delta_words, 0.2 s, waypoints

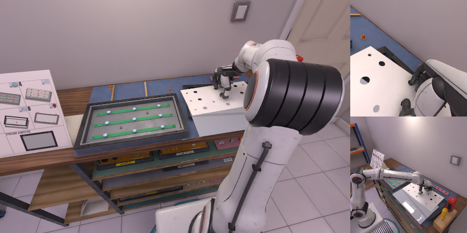R 238 517 678, 1 100 -4, -22 4 97, 27, tips 23 33 154, 23 101 156, 9 62 105, -14 57 94, -30 55 85. Base. Head -11 46. Camera 538, 0 72 70, 100 0 0

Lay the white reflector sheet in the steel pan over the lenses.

R down 2 close 1t501502501i500500500m500500500r500500499l500500500 B500500500
